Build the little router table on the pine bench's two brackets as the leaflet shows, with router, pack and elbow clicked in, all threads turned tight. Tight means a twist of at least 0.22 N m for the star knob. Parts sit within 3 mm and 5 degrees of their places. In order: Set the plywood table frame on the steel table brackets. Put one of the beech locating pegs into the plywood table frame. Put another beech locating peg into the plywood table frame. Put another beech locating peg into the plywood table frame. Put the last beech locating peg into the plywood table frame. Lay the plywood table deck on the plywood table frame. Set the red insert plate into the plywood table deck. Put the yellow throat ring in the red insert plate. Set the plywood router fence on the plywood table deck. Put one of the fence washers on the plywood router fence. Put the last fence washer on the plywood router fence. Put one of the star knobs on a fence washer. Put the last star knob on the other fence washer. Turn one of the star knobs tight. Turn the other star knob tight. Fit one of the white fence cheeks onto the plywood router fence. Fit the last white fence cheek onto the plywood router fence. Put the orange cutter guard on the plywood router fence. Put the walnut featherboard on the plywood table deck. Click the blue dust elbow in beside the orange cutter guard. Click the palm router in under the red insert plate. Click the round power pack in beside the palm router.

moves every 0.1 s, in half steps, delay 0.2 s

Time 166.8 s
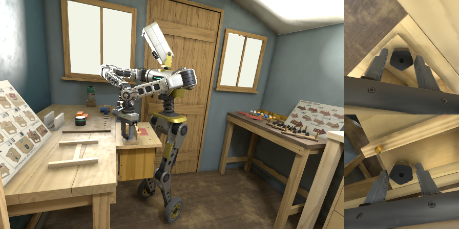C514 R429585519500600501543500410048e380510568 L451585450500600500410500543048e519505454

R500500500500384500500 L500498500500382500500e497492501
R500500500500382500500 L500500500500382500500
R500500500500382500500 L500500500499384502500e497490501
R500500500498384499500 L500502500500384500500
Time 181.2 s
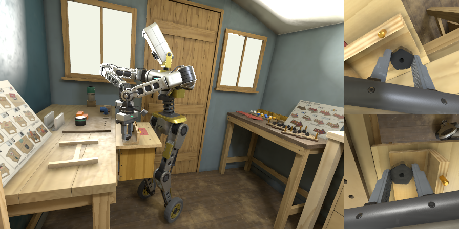C514 R429586519500600501588500547037e380508567 L451586450500600500460500408037e518503455

R500500500500550500500 L500500500500548500496
R500500500500592500500 L500500500500592500500
R500500500500612500500e499502502 L500500500500612500500e503504499
R500500500500616500500 L500500500500616500500
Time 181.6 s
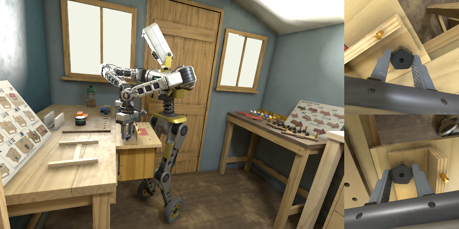C514 R429586519500600501597500524037e380509567 L452586450500600500440500420037e518504455

R500500500500618500500 L500500500500618500500
R500500500500618500500e500502500 L500500500500618500500e504506499
R500500500500616500500 L500500500500618500500
R498500499500616500500 L498500499500618500500e500504500
